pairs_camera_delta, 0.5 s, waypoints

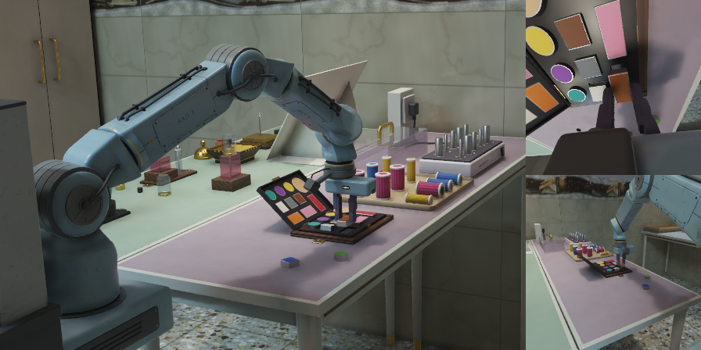R 169 87 1899, 5 97 23, 85 8 -53, 22. Camera 1375, -5 -97 -23

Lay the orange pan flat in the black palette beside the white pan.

position x=+1 y=+13 z=+0 grip=-6
